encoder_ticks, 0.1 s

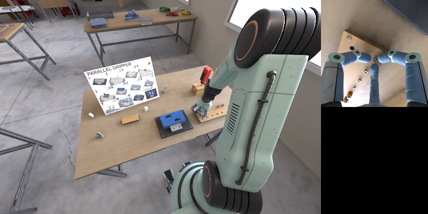R joints 29 25 122 9 27 -36, 340 -203 18, 0 0 -100, 100 -1 0, 17, tips 0 -16 133, 14 8 132, -14 8 133. Torso joints 278. Base. Camera 41 186 658, 55 -19 -81, -32 -95 0
2382,2332,3434,2147,2350,1633,17,0,-16,133,14,8,132,-14,8,133,278,0,0,2048

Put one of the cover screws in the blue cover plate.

2382,2332,3434,2147,2350,1633,9,0,-11,133,11,7,132,-11,6,132,278,0,0,2048
